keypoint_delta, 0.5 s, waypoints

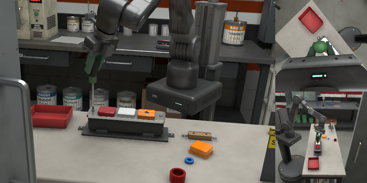R -134 314 1024, -30 92 26, 64 -1 77, 32. Base. Camera 546, 2 36 93, 100 -5 0

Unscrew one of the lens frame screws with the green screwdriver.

R511503549523500429441500386 B500500500
